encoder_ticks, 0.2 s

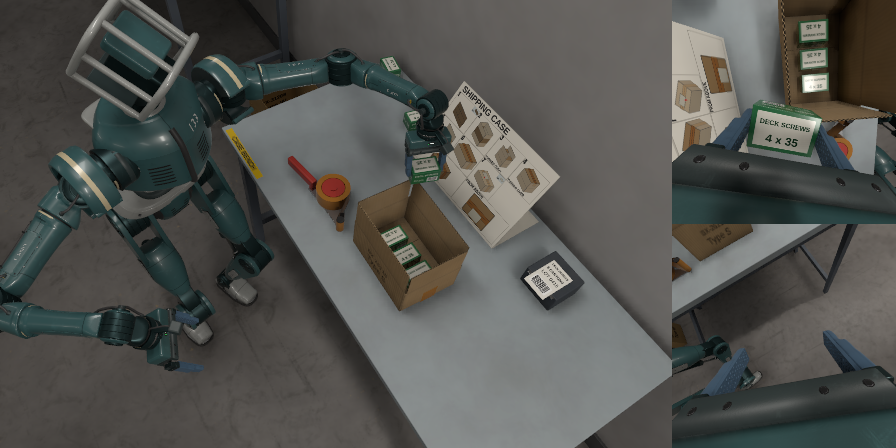R joints 49 74 -42 113 -84 68 -22, 459 -275 227, 33 47 -82, 82 -57 0, 104. L joints 89 60 -75 64 -91 93 -32, 550 466 258, 16 -11 -98, -60 -80 -1, 80. Torso joints 380. Base. Camera 965 -398 1443, -34 41 -85, 74 67 2
2606,2886,1565,3335,1090,2826,1799,104,3066,2729,1191,2778,1015,3106,1678,80,380,0,0,2048

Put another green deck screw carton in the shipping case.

2606,2886,1565,3335,1090,2825,1798,104,3077,2651,1177,2775,997,3088,1830,70,380,0,0,2048
